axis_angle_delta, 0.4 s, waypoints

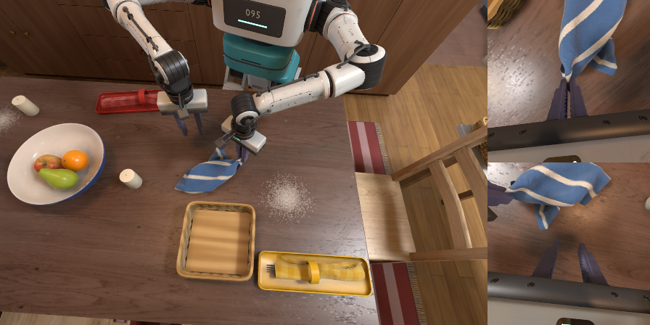R 509 -75 119, 0 0 -100, 43 -90 0, 40. L 512 102 53, 0 0 -100, -29 -96 0, 6. Base. Camera 845 215 754, -41 -13 -90, -34 94 2

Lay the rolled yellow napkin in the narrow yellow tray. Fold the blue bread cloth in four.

right position: -0.1 1.0 -0.6; rotation: 0.01 0.01 -1.00 26.1
left position: -0.9 3.2 0.8; rotation: 0.01 0.00 -1.00 20.6; gripper: 0.6
